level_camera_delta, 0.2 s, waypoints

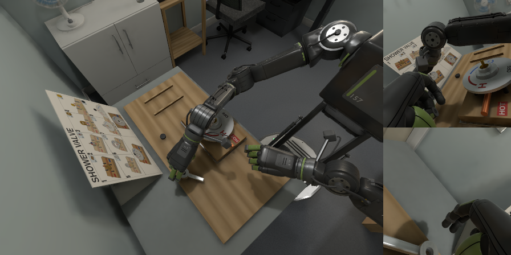R -76 642 162, -17 98 -12, -54 -20 -82, 56, tips 15 11 124, 24 82 126, 6 82 125, -10 40 66, -21 39 60. L 167 572 190, -32 90 31, 88 41 -26, 21, tips 17 -21 106, 17 -72 107, 6 -43 74, -10 -40 66, -22 -39 59. Camera 720, -6 88 46, 100 7 0

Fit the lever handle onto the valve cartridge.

R500518499511500485499t500502500i500497500m500497500r500500499l500500500 L500500500500500500501t500499500i500500500m500500500r500500500l500500500
